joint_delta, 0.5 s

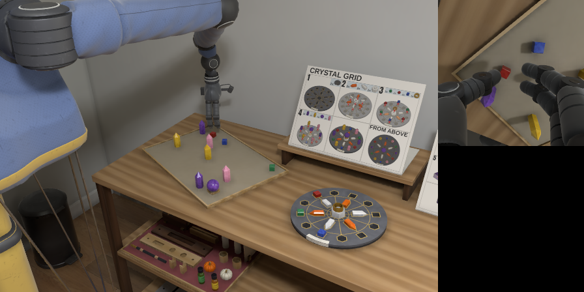R joints 86 3 -120 64 -61 9 -62, 873 60 88, -1 -1 -100, -81 -59 1, 30, tips 0 -27 177, 15 25 178, -15 26 178. Torso joints 900. Base. Camera -411 -1238 981, 62 62 -48, 68 -73 -7

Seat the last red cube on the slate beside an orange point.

R476472490451512502484499t500500500i500500500m500500500 B500500500
